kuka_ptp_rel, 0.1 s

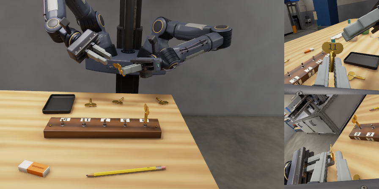R joints 5 43 5 90 78 44 85, 622 -38 160, 45 85 -28, 64 -53 -55, 14. L joints 43 74 62 101 -50 -13 127, 622 24 122, 68 -73 -6, -73 -65 -23, 8. Torso joints 449. Camera 1334 72 356, -91 2 -41, 0 100 7

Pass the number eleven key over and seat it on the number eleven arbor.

R: PTP_REL {A1 -0.63, A2 0.97, A3 0.29, A4 -0.83, A5 0.37, A6 -0.75, A7 -0.05}
L: GRIP(0.3)
